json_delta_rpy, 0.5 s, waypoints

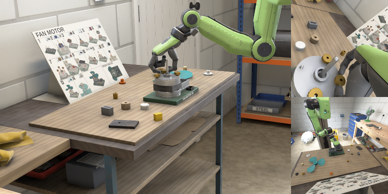R 476 -141 100, 0 0 -100, 100 5 0, 12, tips 16 28 107, 21 66 108, 6 44 70, -10 42 62. Base. Camera 607 1443 491, -4 -96 -29, -100 5 -4

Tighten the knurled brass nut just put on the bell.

{"arm": {"position": {"x": 0.5, "y": -0.4, "z": 0.8}, "grip": 0.00, "thumb": {"thumb_x": -5.9, "thumb_y": 9.8, "thumb_z": -1.0}, "index": {"index_x": 4.6, "index_y": -11.6, "index_z": -2.0}, "middle": {"middle_x": 0.0, "middle_y": 0.0, "middle_z": -0.8}, "ring": {"ring_x": 0.0, "ring_y": 0.0, "ring_z": -0.7}}, "base": {"forward": 0.1, "left": 0.0, "turn_left": 0.0}}
